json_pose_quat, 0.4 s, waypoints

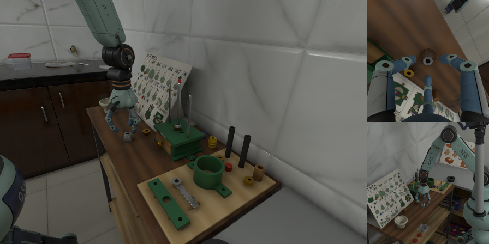R 372 131 56, 1 0 -100, -35 94 0, 55, tips 0 -36 146, 31 18 147, -31 18 146. Base. Camera 196 -485 394, 51 73 -45, 83 -55 4
{"arm": {"position": [0.372, 0.131, 0.056], "rotation": [0.003, -0.176, 0.984, -0.001], "gripper": 0.055, "thumb": [0.000, -0.036, 0.146], "index": [0.031, 0.018, 0.147], "middle": [-0.031, 0.018, 0.146]}, "base": [0.000, 0.000, 0.000]}

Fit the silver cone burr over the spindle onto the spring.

{"arm": {"position": [0.372, 0.131, 0.043], "rotation": [0.003, -0.096, 0.995, -0.002], "gripper": 0.056, "index": [0.032, 0.018, 0.147]}}
